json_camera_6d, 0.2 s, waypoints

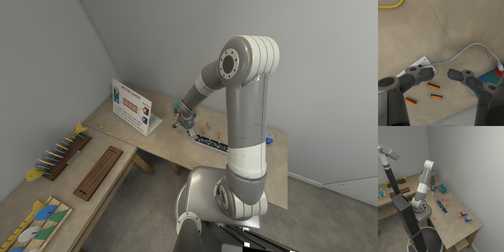R -18 26 899, -3 48 87, -51 -76 40, 24, tips 0 -25 158, 30 125 157, 0 22 161, -30 124 157. Base. Camera 1693, 0 -53 -85
{"arm": {"position": [-0.018, 0.026, 0.899], "rotation": [-0.861, 0.432, -0.269, -0.508, -0.761, 0.403], "gripper": 0.024, "thumb": [0.000, -0.025, 0.158], "index": [0.030, 0.125, 0.157], "middle": [0.000, 0.022, 0.161], "ring": [-0.030, 0.124, 0.157]}, "base": [0.000, 0.000, 0.000]}

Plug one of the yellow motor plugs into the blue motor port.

{"arm": {"position": [0.006, 0.061, 0.866], "rotation": [-0.936, 0.297, -0.190, -0.351, -0.821, 0.449], "gripper": 0.024, "thumb": [0.000, -0.025, 0.157], "index": [0.030, 0.125, 0.157], "middle": [0.000, 0.022, 0.161], "ring": [-0.030, 0.124, 0.157]}, "base": [0.000, 0.000, 0.000]}
